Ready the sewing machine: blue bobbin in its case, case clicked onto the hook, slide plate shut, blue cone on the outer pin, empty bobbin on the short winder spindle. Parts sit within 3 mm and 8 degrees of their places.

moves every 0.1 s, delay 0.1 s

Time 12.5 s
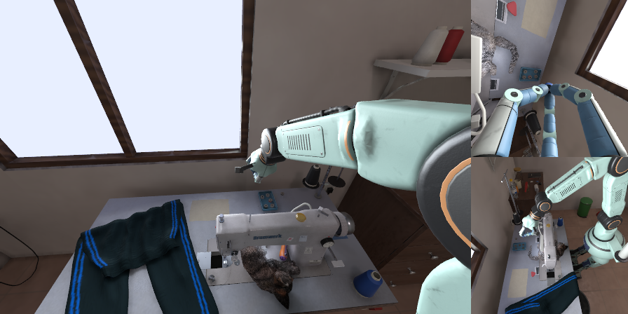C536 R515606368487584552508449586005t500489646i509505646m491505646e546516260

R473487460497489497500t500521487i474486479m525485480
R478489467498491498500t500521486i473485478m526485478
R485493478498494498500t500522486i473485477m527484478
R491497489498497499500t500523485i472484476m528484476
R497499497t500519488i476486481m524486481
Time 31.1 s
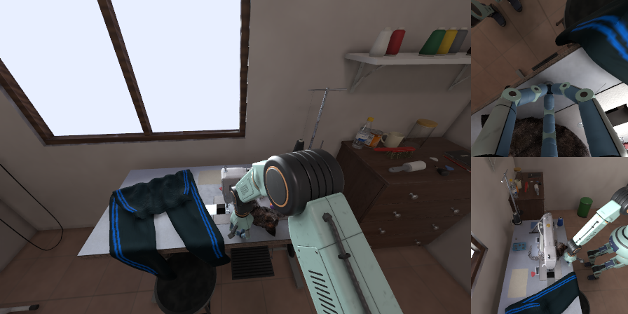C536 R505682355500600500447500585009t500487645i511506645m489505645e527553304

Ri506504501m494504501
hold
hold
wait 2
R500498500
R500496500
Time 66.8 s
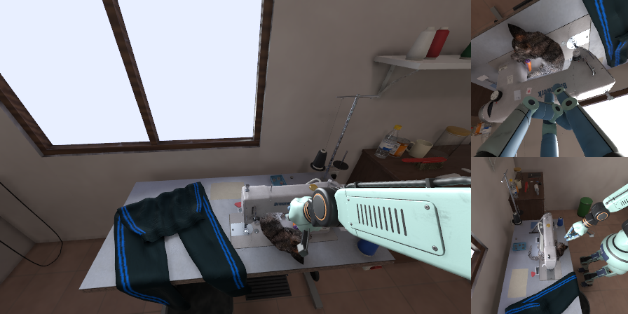C536 R548621333498586551437459566022t500528603i508510655m486508656e551511234

R553501496499522505500
R554501495498523505500
R552501495498522505500t500500501
R552501496498522505500
R553501496498522505500
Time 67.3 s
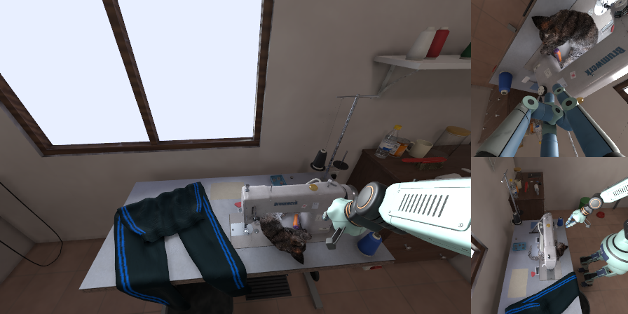C536 R577621330510587548475456586022t500528602i508510655m486508656e548511237

R552502496498522505500t500500499
R552502496499522505500
R551505495502522505500
R547510495505520506500t500500501
R536515497506516504500
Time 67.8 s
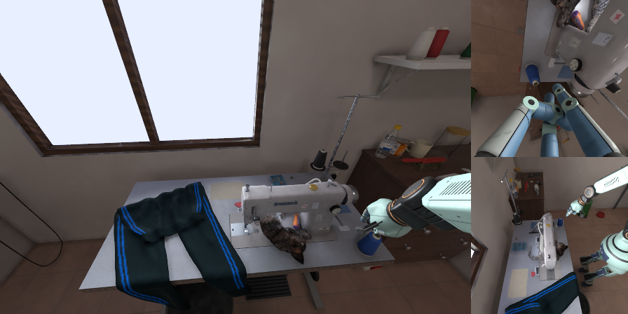C536 R606622328519589541517456588022t500528601i508510655m486508656e552513247

R523517499507511502500
R516518499508509501500
R516517498508509500500t500500499
R515519499506509499500
R513522502503509498500
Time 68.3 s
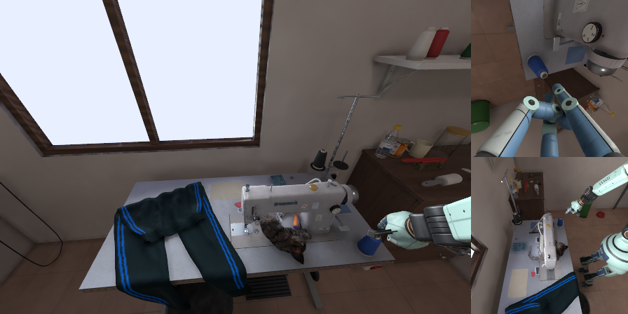C536 R621631327524584549539446575022t500528602i508510655m486508656e561515256

R511524504501508498500
R510524504501507498500t500500501
R508523505
R506522505500502499500
R505516504t500500499
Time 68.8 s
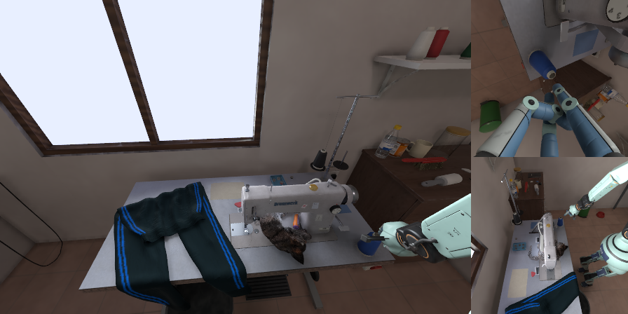C536 R627645329533582547547443567022t500528603i508510655m486508656e571522268

R503510503
R501505502
Rt500500501
R500500500t500500501
hold
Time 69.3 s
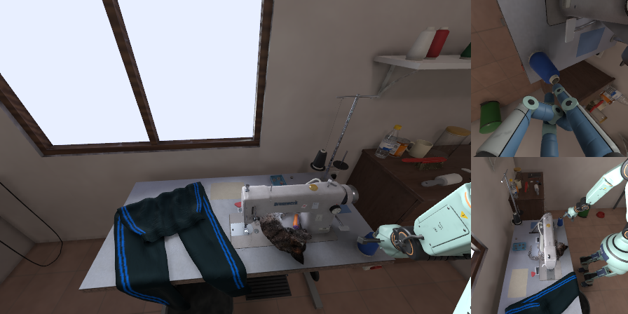C536 R628649330533582547547443567022t500528602i508510655m486508656e573523271

hold
Rt500493514i508504502m492505502
Rt500467538i528514503m480512502
Rt500422548i543521500m456526497
Rt500407531i549523493m448530490
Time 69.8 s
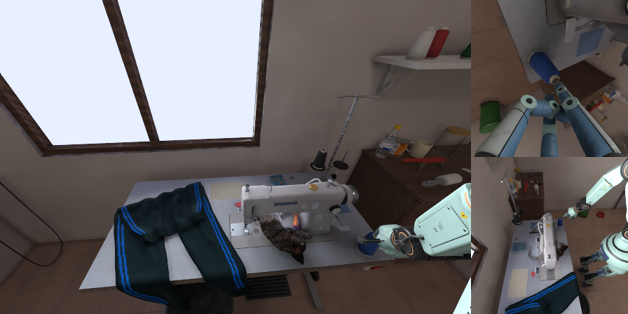C536 R628649330533582547547442567027t500511629i522517657m477513657e573523271

Ri541520491m456525489
Rt500463496i524512492m477513491
Rt500484496i515508493m490506494
Rt500489496
Rt500498498i501500497m502499498
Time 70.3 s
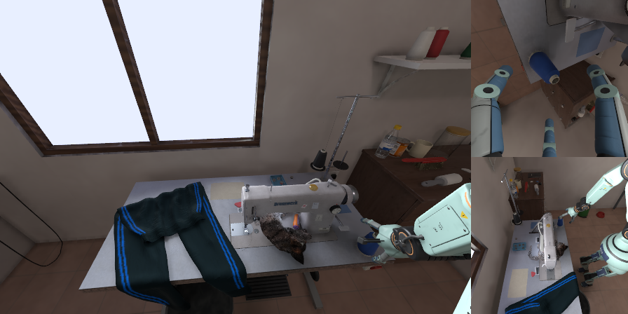C536 R628649330533582547547442567138t500425649i566538650m431540648e573523271

R502505503t500514498i492495498m509495499
R504511506t500515500m510495500
R506516508i491495499m510495499
R507520510t500505500i490495500m510494500
R508521511i490494500m510494500
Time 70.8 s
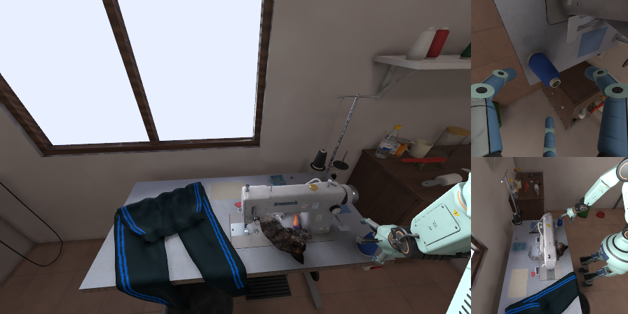C536 R630655332533582547547443567117t500435647i559534647m442534647e578528276

R508522511t500504500i496497500m504497500
R509521511t500505500i496498500m504498500
R509520511t500497500i497498500m503498500
R506515509t500501500i490494500m510494500
R504510506t500503500i499499500m501499500
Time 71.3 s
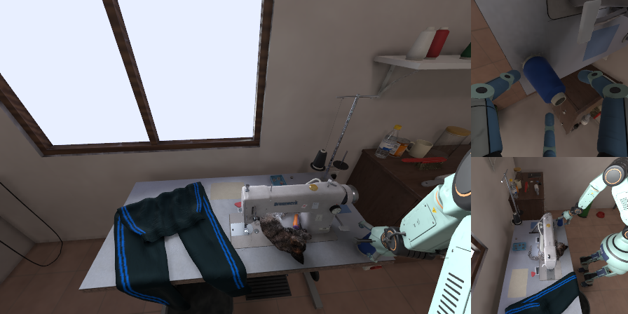C536 R634665338533582547547443567102t500440647i551529647m450529647e584536284

Rt500504500i497499500m502499500
Rt500503500i504502500m496502500
hold
hold
Rt500505500i496498500m504498500
Rt500506500i496498500m504498500
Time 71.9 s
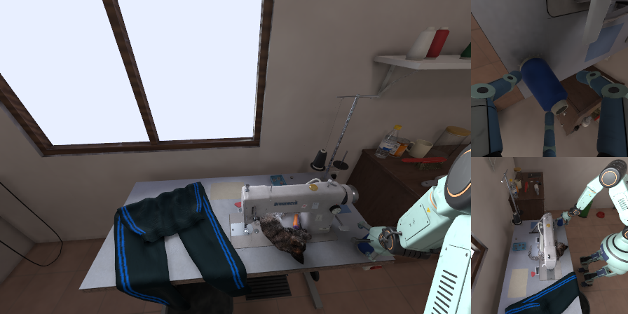C536 R635668340533582547547443567098t500443647i549528647m451528647e586538286

Ri496498500m504498500
Ri496498500m504498500
Rt500502500i496498500m504498500
Rt500502500i496498500m504498500
Rt500504500i496498500m504497500
Rt500505500i496498500m504497500
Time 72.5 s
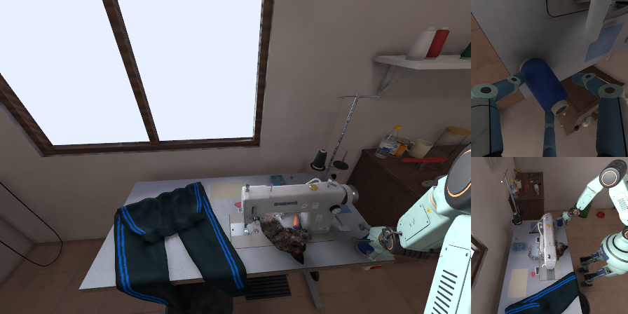C536 R635668340533582547547442567082t500450647i542524647m458524647e586538286

Ri496497500m504497500
Rt500505500i496497500m504498500
Rt500505500i496497500m505498500
Rt500505500i495498500m505498500
Rt500505500i495498500m505498500
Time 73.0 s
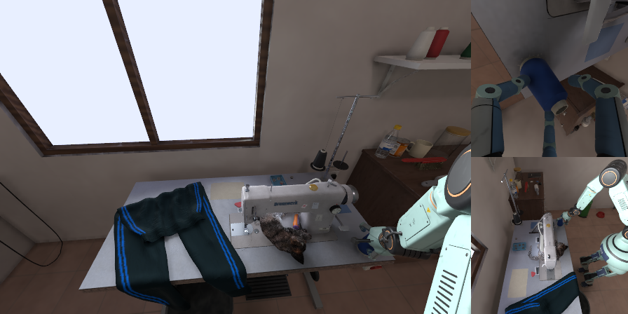C536 R635668340533582547547442567068t500457647i537521647m464521647e586538286

Rt500506500i495498500m504497500
Rt500506500i495497500m504497500
Rt500506500i495497500m505497500
Rt500506500i495497500m505497500
Rt500506500i495497500m505497500
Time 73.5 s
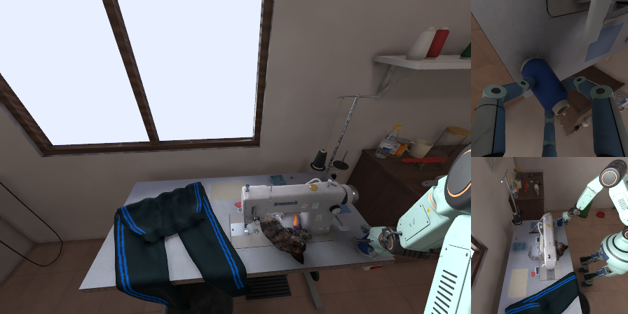C536 R635668340533582547547443567053t500465647i529517647m470517647e586538286

Rt500506500i495497500m505497500
Rt500503499i498498499m503498499
Rt500507497i491495496m509494496
Rt500512495i485491493m516491493
Rt500514495i482490493m518490493
hold
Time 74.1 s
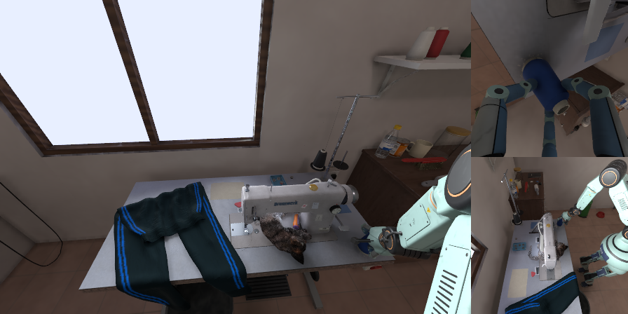C536 R635668340533582547547443567045t500470646i526515646m473515646e586538286

hold
R500498500
R500494500i483492493m518491493
R500487500
R500480500500500501500
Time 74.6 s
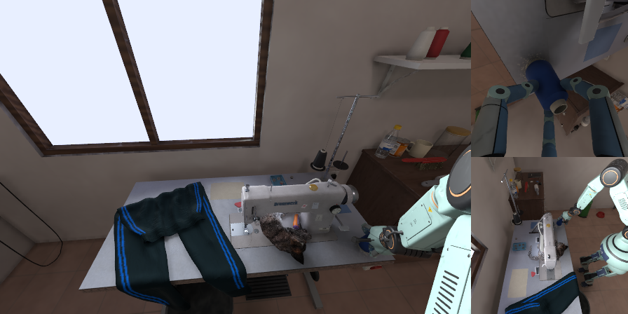C536 R635666339533582547547443567042t500473646i526514646m473514646e585537285

R500473500501499503500
R501468500501498503500
R500463500501498502500t500509497i482494493m519492493
R500459500
R498455501500500499500
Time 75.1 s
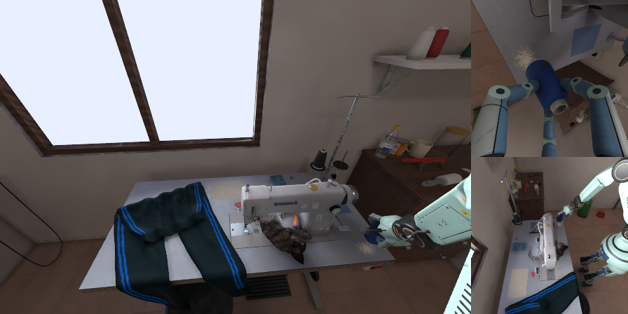C536 R635649340529582549547443567042t500473646i526514646m473514646e579528276

R494452502500499498500
R490449504501497498500i481495493m519493493
R486450506502495500500
R484450507501495501500
R483451507498497500500t500508497m519494493
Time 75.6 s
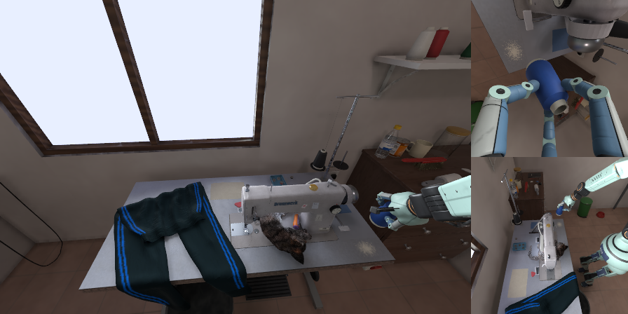C536 R630621342528581552543441568042t500473645i525514646m473514646e566518262

R478455510496497499500
R470461513495496499500
R463468516495494500500
R458475519496492501500
R456480521496490503500
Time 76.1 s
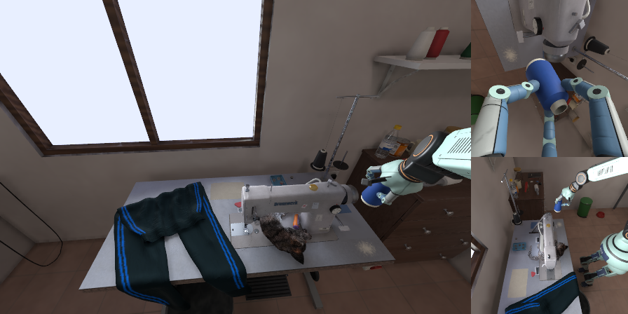C536 R614600349524584548536446576042t500473645i525515646m473515646e555514252

R455481521496490503500t500507498i481495493m520495493
R460484518496491502500
R469488514497493502500
R481492509498496502500i481496493
hold
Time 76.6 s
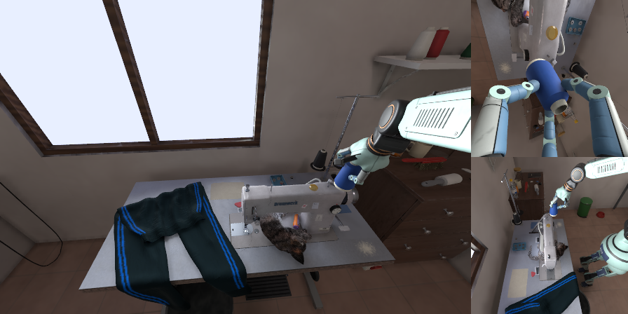C536 R593591358514588545525453584042t500473646i526515646m473515646e553514251

R499500501t500506498
R500500500
R500500500501499500500
Rm520495492
R500500500500500500500
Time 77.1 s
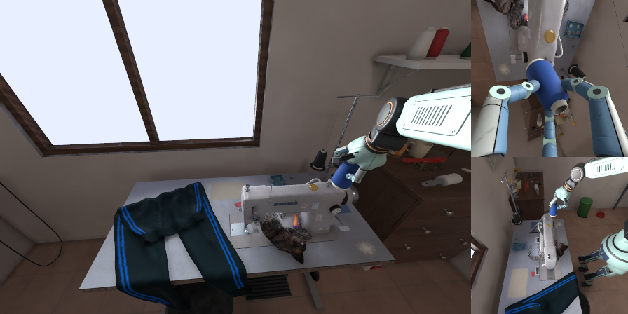C536 R592591359513588545524453585042t500473646i525515646m473515646e553514251

Rt500505498 B502498500
B507493500
B516486499
Ri480497492 B524479499
B530473499
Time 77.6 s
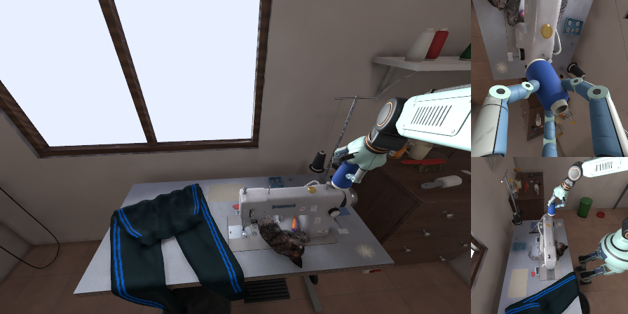C536 R592590359513588546524453585042t500473645i525515646m473515646e553514251

B534470499
Rt500504499 B537468499
Ri481496493m521495492 B537468499
B534470499
B529474499
